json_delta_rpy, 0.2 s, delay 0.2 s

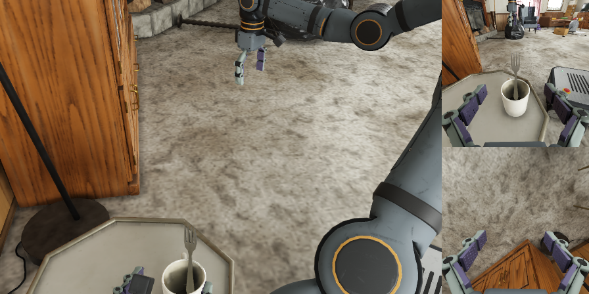R 640 -216 576, 0 0 -100, 0 100 0, 106. L 386 438 537, 33 -90 -28, -94 -34 0, 106. Camera 92 728 1087, 47 -67 -58, -82 -57 0

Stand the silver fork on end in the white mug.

{"left": {"position": {"x": -0.9, "y": 1.6, "z": 2.6}, "rotation": {"roll": -0.3, "pitch": -0.1, "yaw": 0.1}}}
